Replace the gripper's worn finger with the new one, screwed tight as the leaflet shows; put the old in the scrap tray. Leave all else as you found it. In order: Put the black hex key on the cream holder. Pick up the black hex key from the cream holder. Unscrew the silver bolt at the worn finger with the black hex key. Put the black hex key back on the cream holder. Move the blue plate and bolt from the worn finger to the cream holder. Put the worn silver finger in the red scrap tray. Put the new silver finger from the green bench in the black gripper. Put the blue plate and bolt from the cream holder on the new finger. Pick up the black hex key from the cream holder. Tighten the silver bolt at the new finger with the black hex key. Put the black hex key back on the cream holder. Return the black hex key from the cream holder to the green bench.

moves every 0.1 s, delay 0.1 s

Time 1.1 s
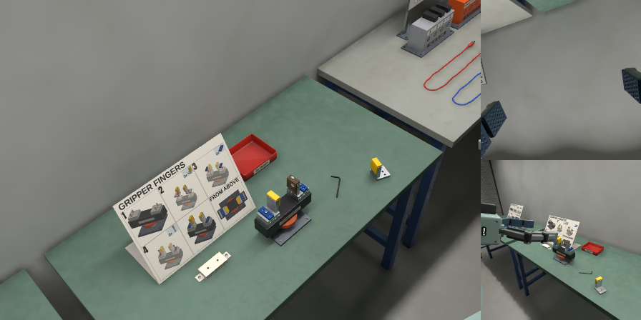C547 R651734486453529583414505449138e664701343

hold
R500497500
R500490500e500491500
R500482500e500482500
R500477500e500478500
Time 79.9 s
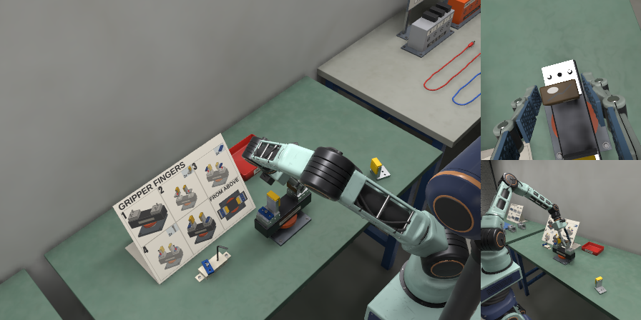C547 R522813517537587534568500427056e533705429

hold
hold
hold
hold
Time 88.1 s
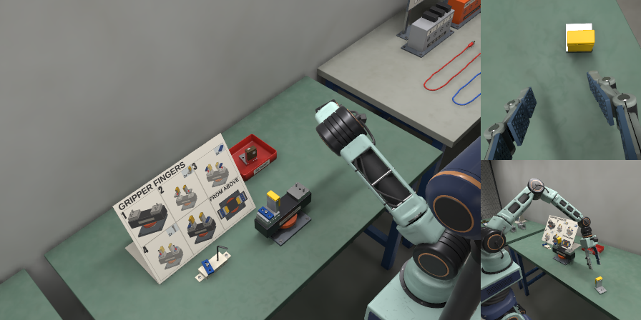C547 R580827556539590521552498414069e546714469

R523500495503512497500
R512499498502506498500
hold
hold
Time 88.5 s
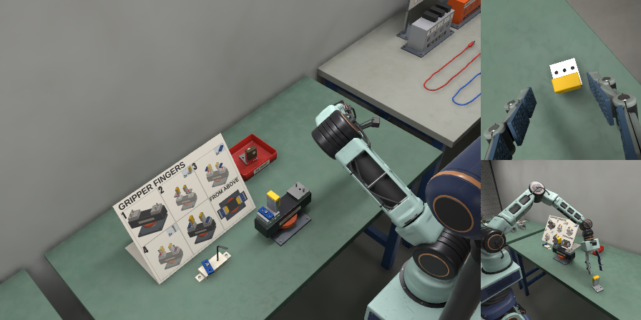C547 R591827554547587517534500406069e544717470

hold
R495501494499498500500
R490501488499497500500
R485500483500496500500
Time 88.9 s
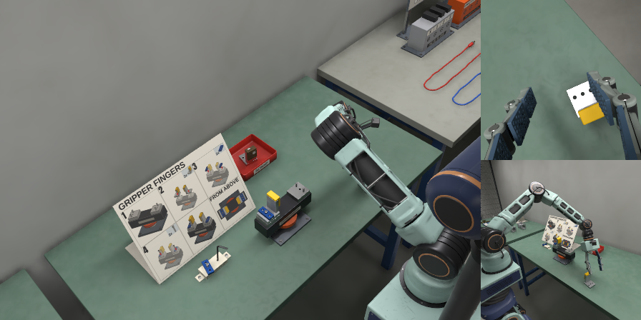C547 R590827553547587517535500406069e543717469

R483500482500495500500
R486500485500495500500
R490500490500497500500
R495500495
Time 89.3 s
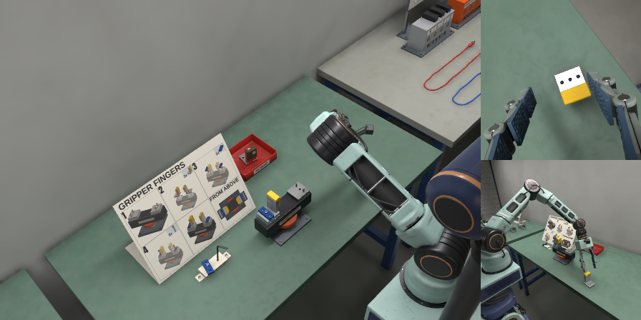C547 R584827546546587520541500409069e540714462

R499500498
hold
hold
R498507494500495500486
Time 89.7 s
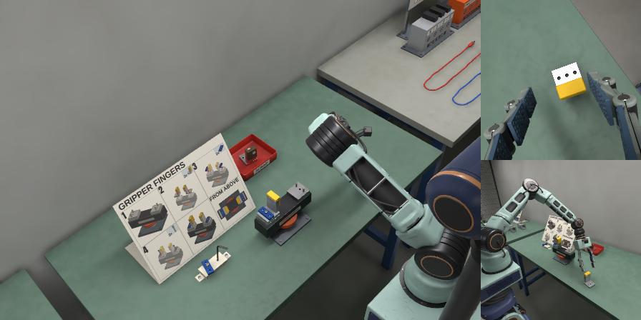C547 R583827544545587521542500409069e540713461

R497515489500492500500
R501522492500493499500
R506526499500495499500
R509525503
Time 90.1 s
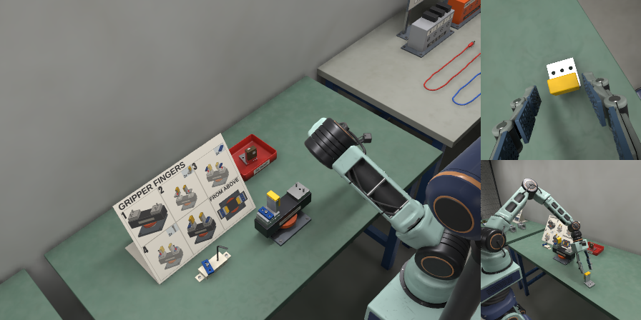C547 R582833541544586524549499413055e538714460

R509519504
R505510503
R501503501
hold
